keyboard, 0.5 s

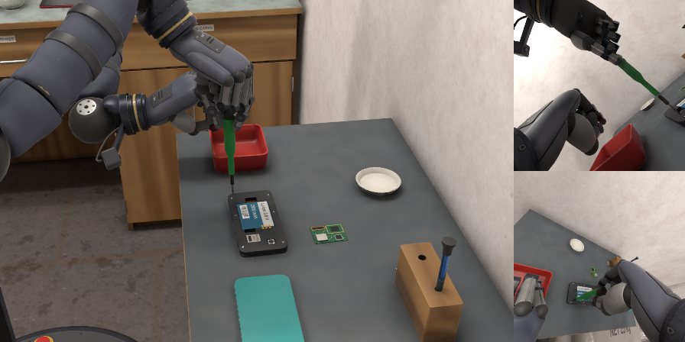R -43 464 823, 3 100 -8, 97 -5 -25, 3, tips 16 34 124, 16 59 125, 6 45 63, -10 43 56, -22 42 50. L -40 526 937, 85 49 19, -51 86 6, 0, tips 21 -44 80, 18 -48 125, 6 -43 74, -10 -40 67, -22 -39 60. Base. Camera 1489, 0 56 83, 100 1 0

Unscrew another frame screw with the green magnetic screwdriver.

R> f2 e8 x3 thumb -1 1 -1
